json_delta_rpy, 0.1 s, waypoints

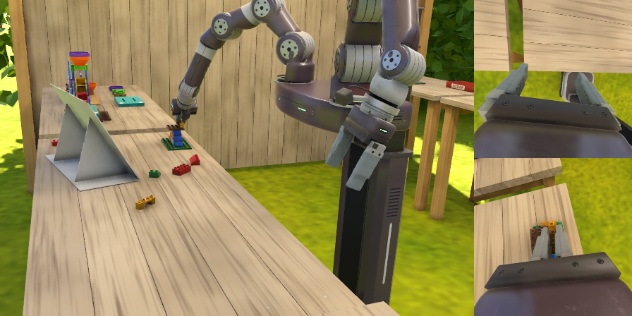R 341 -643 100, -1 -72 -69, -100 1 0, 14. L 262 495 244, 37 -13 -92, -10 -99 10, 94. Base. Camera 753 1294 543, -31 -91 -29, -95 31 3

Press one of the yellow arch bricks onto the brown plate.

{"right": {"position": {"x": -0.4, "y": 0.2, "z": -1.2}, "rotation": {"roll": 0.3, "pitch": 0.0, "yaw": -0.4}, "grip": 0.00}, "left": {"position": {"x": -0.4, "y": 0.7, "z": -0.3}, "rotation": {"roll": -0.1, "pitch": 0.0, "yaw": 0.0}}, "base": {"forward": -0.1, "left": 0.1, "turn_left": 0.0}}
